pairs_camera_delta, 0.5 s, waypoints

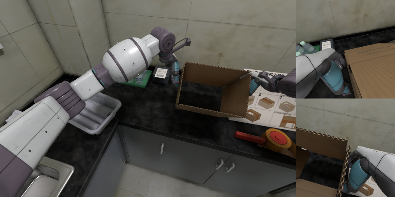R 437 -30 703, -32 52 79, 35 -71 61, 67, tips 17 15 153, 28 102 155, 6 103 154. L 151 -84 755, 26 91 31, -14 36 -92, 70, tips 22 -13 153, 30 -104 155, 6 -103 155. Base. Head 6 46. Camera 702, 0 -70 -72

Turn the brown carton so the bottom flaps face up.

R: position x=+15 y=+21 z=-7 rotation rx=-21.0 ry=-5.8 rz=+2.3 grip=+1 thumb thumb_x=+4 thumb_y=-2 thumb_z=+0 index index_x=+1 index_y=-1 index_z=+0 middle middle_x=+0 middle_y=+0 middle_z=+0 | L: position x=+20 y=+28 z=-14 rotation rx=-21.6 ry=-4.9 rz=+2.5 grip=-2 thumb thumb_x=+6 thumb_y=-1 thumb_z=+0 index index_x=+1 index_y=+3 index_z=+0 middle middle_x=+0 middle_y=+0 middle_z=+0 | head pan=+0.9 tilt=-0.2
